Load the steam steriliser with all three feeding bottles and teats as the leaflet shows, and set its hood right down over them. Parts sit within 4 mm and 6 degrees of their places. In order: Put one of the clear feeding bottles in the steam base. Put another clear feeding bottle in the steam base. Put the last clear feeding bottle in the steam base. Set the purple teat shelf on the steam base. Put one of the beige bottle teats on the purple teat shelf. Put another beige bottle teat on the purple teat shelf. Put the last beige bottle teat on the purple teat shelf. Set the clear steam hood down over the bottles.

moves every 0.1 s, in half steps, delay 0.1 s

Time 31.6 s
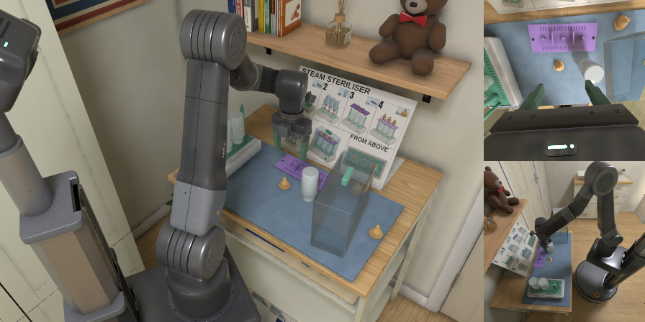C540 R531693483499600500578500437082e486575427

R553524456
R532514470
R515506487
R504500496
hold
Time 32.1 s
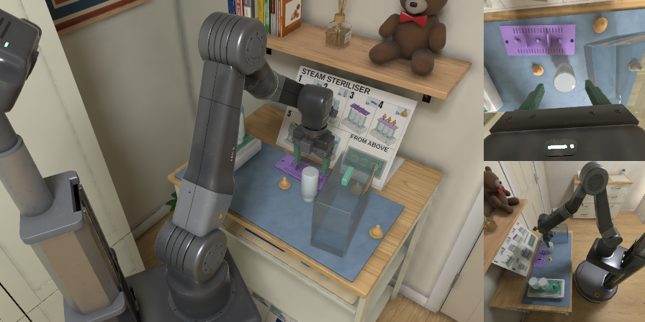C540 R543698473499600500578501438082e494576427

R498498498
R498502498
R498514498
R498530496500502498500
R498546496
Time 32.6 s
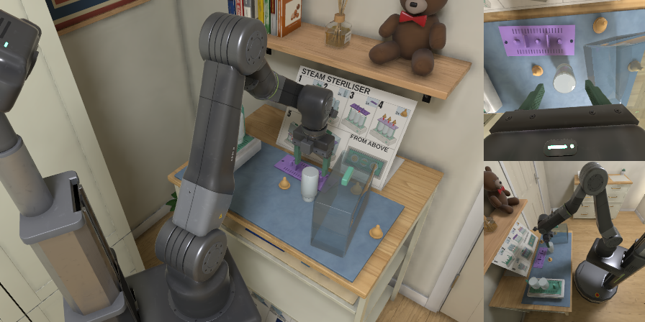C540 R543700473499600500578500438082e494577428

R498552498
R498542498
R498524498502500500460
R500510498502500500460
R500502498500500500460
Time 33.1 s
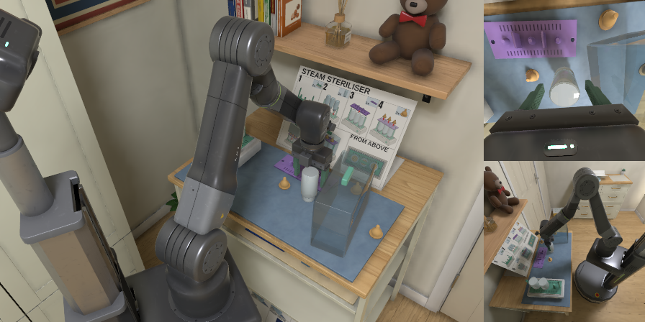C540 R543711473500600500578500437082e498581434

hold
R498500498500500500460
R498500498500500500460
R498500498500500500490
R498500498500500500490
R498500498500500500490
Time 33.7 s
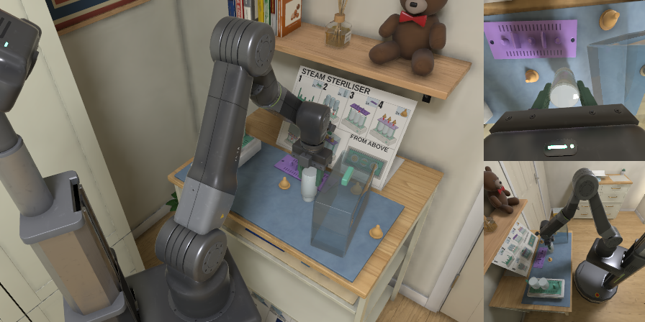C540 R543711473500600500578500437050e498581434

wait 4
R498482498
R496462500
R485434507
R469418514
R444418524
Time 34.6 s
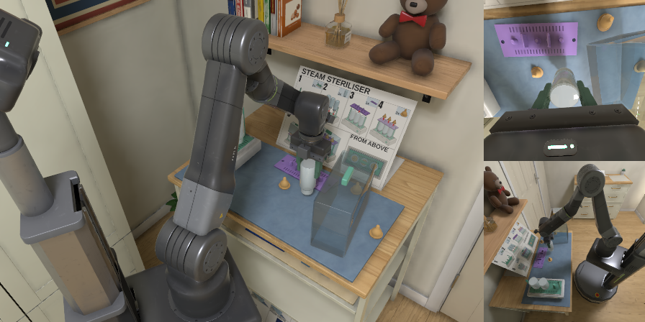C540 R541701474500600500577500437050e495578430

R425432535
R417444540
R413454542
R411458543
R408462545
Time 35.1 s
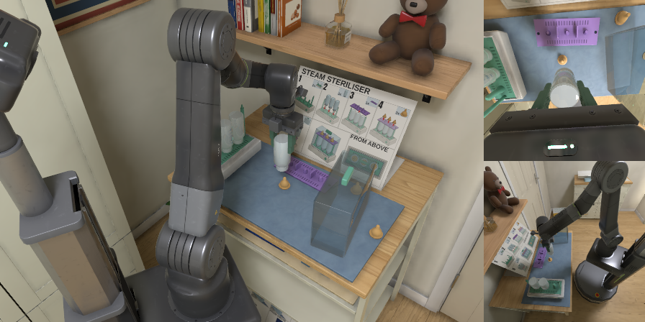C540 R520685484501600499578499437050e481571422

R408464545
R409466543
R408464545
R406466545
R406468545
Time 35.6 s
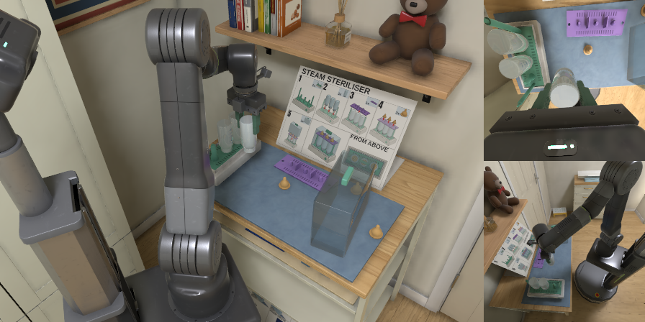C540 R495676497501600500577499437050e471570421

R409468543
R411470543
R415472542
R434480531
R456486519
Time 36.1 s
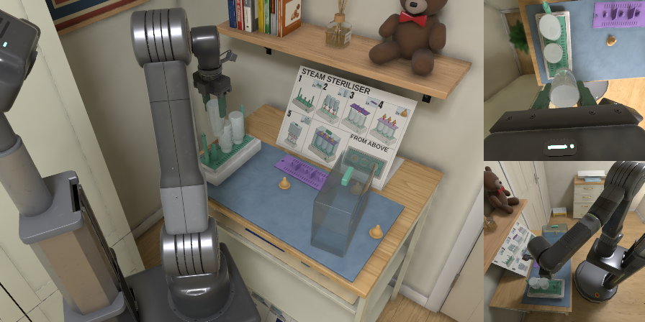C540 R471668509501600500578499437050e462571424

R479492508
hold
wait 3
R502500498
hold
R502500498
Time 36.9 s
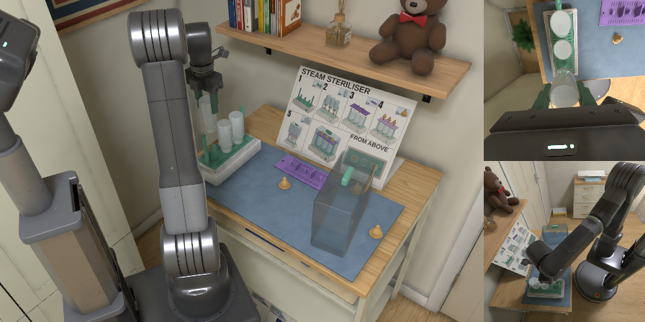C540 R467667511500600500578500437050e461572426

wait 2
R502516500
R502536500
R502558500
R500574498502500500500
R500586498
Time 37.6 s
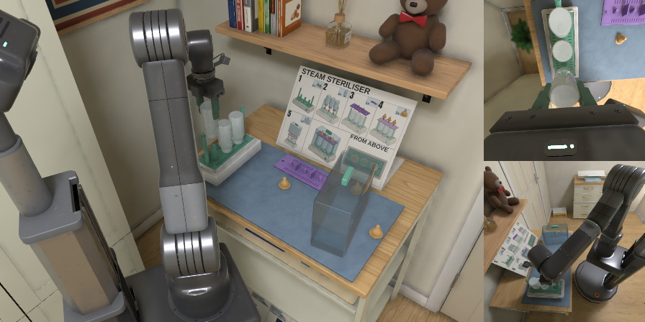C540 R467674511500600499578500437050e460573429

R500584498
R502570498
R502554496
R500536496
R500522498500500500517
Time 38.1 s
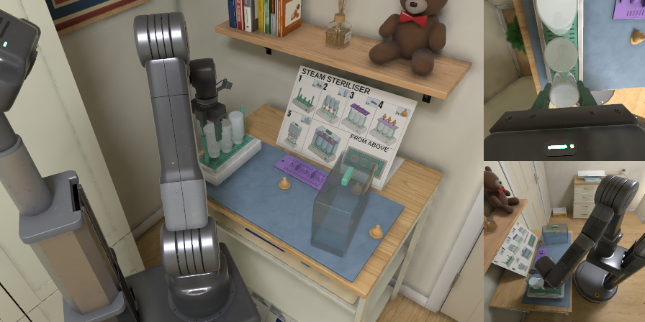C540 R467695511500600500578500437050e459578439

R500510498
R500504498
hold
hold
hold
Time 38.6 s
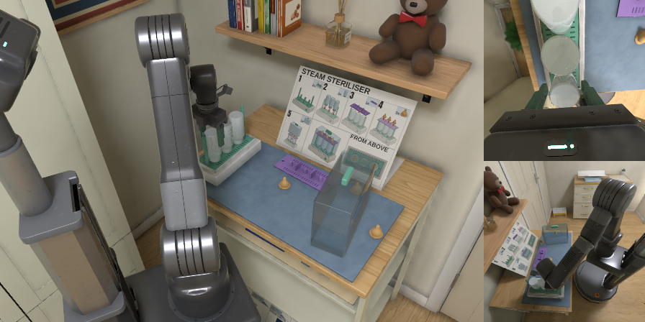C540 R467698511500600500578500437067e459579441

hold
R500482498
R500464498
R502444498
R506432498
R523434494
R543448489500500500513
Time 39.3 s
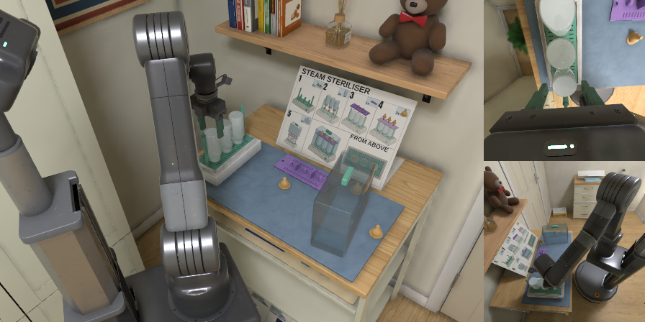C540 R468687511500600500578500437067e460576435

R571472485500502500500
R594496481
R602518480500502500500
R598530481
R593540485500502498500
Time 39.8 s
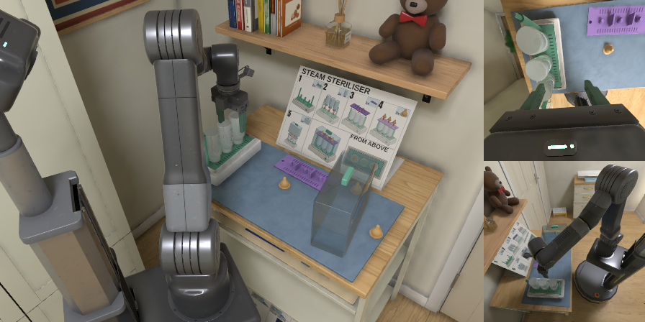C540 R487682507500600500577500436080e468574431

R593548487
R591554487500502500500
R589556489500504500500
R587556490
R585556490500502498500
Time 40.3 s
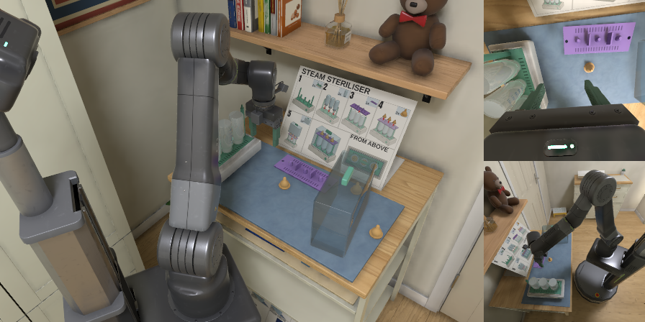C540 R512696504499600500575500434080e479579439

R585558492
R583560492500502500500
R581560492
R577556492500502498500
R559542492
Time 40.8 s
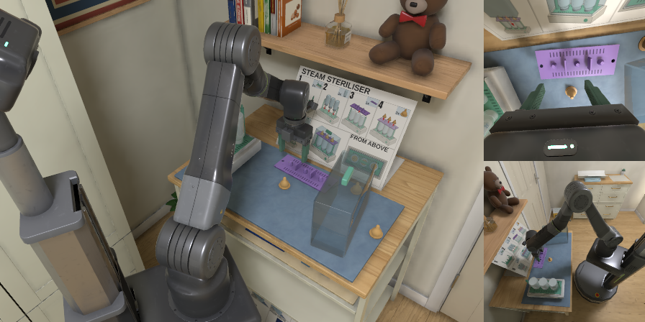C540 R537714502499600500574500433080e497592451

R536528495
R516512497
hold
hold
hold
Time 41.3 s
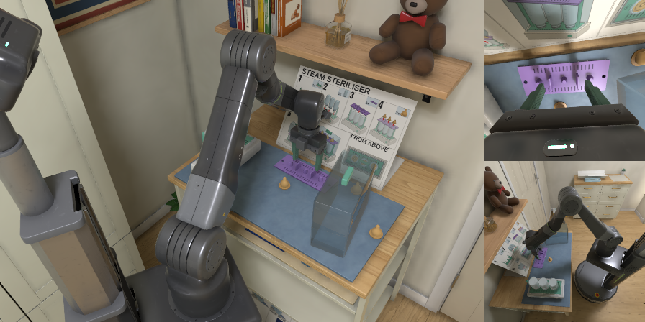C540 R544719502500600500574500433080e501595452

hold
hold
R498496498
hold
hold
R498498498
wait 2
R498508498502502500500
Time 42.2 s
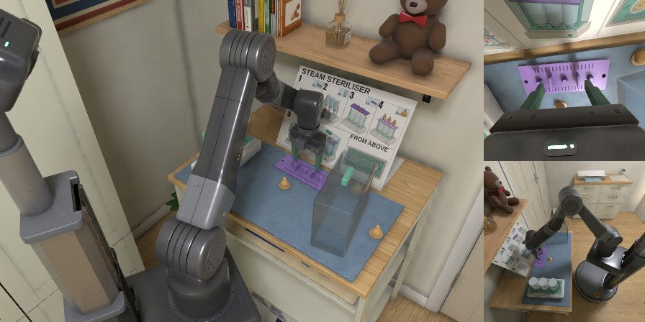C540 R544719502500600500574500433080e500595452

R498518496
R498530496
R500534498
R498528498
R500516498500500500460
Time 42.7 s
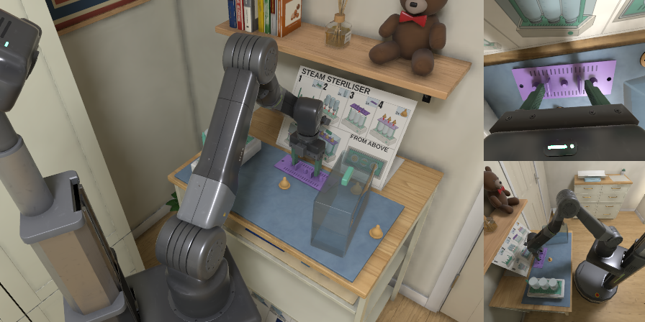C540 R544726501500600500573500432080e502598455

R498506498500500500460
R500504498500500500460
R498500498500500500460
R500500498500500500490
R500500498500500500490
R500500498500500500490
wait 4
R498484498
R496462498
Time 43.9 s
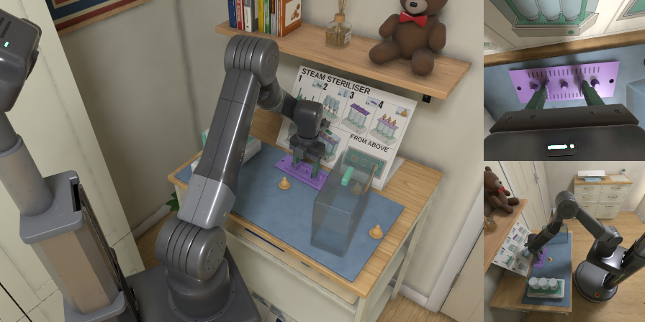C540 R544727502500600500573500432066e502600456

R490430501502492500500
R478408502502482500500
R461402507500466500500
R447408510498454500500
R437416513500448500500
